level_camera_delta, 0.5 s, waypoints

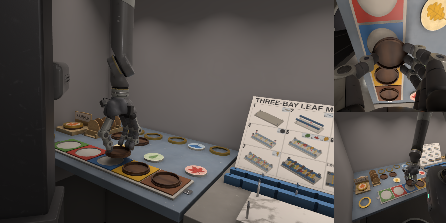R -156 286 809, 0 100 0, 63 0 78, 59, tips 0 -39 175, 30 36 178, 0 43 178, -30 37 177. Base. Camera 358, 1 19 98, 100 -7 0

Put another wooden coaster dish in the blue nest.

R475515494500500500485t500510498i500498500m500491499r500498499 B500500500
